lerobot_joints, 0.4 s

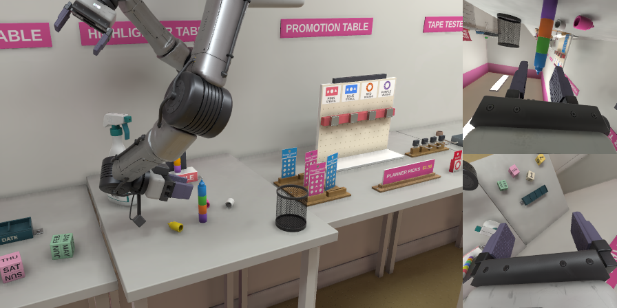R joints 24 -10 -34 114 16 -96 119, 465 96 472, 43 54 -72, 82 10 56, 94. L joints 11 31 -54 71 91 -98 49, 198 190 109, -83 -43 -36, 46 -89 0, 38. Torso joints 667. Base. Camera 15 1111 536, 6 -94 -34, -100 -6 0
{"right_j1.pos": 23.8, "right_j2.pos": -9.9, "right_j3.pos": -34.5, "right_j4.pos": 114.2, "right_j5.pos": 15.6, "right_j6.pos": -95.8, "right_j7.pos": 119.0, "right_grip.pos": 100, "left_j1.pos": 11.3, "left_j2.pos": 30.8, "left_j3.pos": -54.3, "left_j4.pos": 71.1, "left_j5.pos": 90.7, "left_j6.pos": -98.3, "left_j7.pos": 49.1, "left_grip.pos": 40, "t1.pos": 666.7, "forward.pos": 0.0, "left.pos": 0.0, "turn_left.pos": 0.0}

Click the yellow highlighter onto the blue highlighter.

{"right_j1.pos": 23.9, "right_j2.pos": -9.9, "right_j3.pos": -34.5, "right_j4.pos": 114.2, "right_j5.pos": 15.6, "right_j6.pos": -95.8, "right_j7.pos": 119.0, "right_grip.pos": 100, "left_j1.pos": 12.9, "left_j2.pos": 32.7, "left_j3.pos": -58.3, "left_j4.pos": 78.6, "left_j5.pos": 77.6, "left_j6.pos": -92.3, "left_j7.pos": 50.7, "left_grip.pos": 40, "t1.pos": 666.7, "forward.pos": 0.0, "left.pos": 0.0, "turn_left.pos": 0.0}
